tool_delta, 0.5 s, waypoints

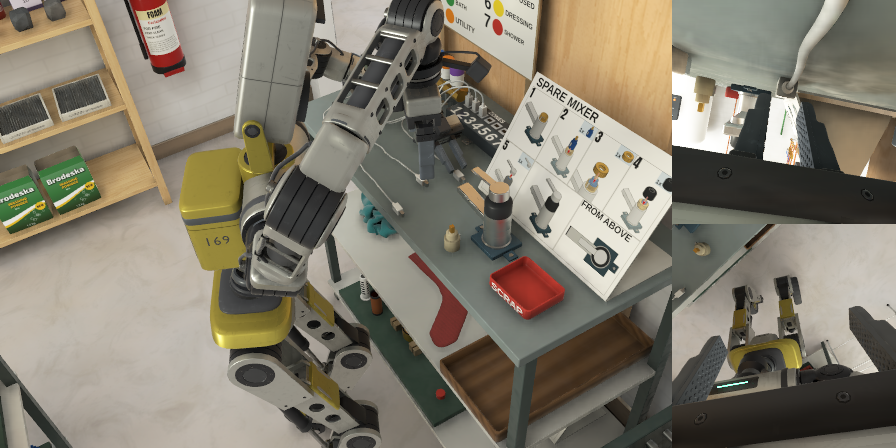R 54 625 817, 0 100 0, 5 0 -100, 110. L 169 1055 1290, 35 47 -81, 92 0 40, 25. Base. Camera 1085, -8 68 73, 99 12 0

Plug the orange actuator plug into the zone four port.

R500500500500500500500 L510499511500500500500 B500500500
